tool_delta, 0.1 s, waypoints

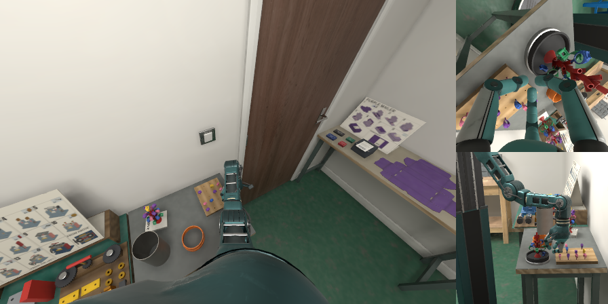R 7 804 378, -21 86 -46, -52 -50 -69, 14, tips 0 -16 151, 13 7 151, -14 8 151. Base. Head 20 47. Camera 880, 0 73 68, 100 0 0

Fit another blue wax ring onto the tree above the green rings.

R516501503490506514492t500504499i494496498m505497498 B500500500 E501501
